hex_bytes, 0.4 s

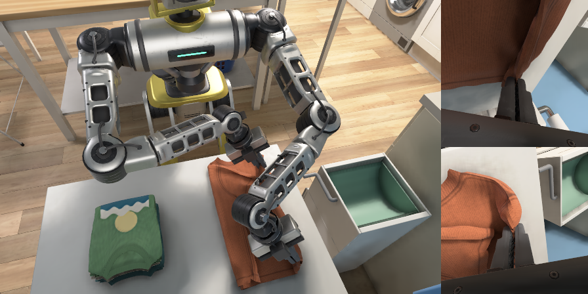R 125 673 467, 51 86 -5, 85 -49 20, 4. L 182 691 206, 56 81 -19, 82 -50 28, 2. Base. Camera 1439, 1 79 62, 100 -1 0

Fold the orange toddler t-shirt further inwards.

7F07637BA6D78238C6F1C7FE79D7DD6A6789806FFF800800800
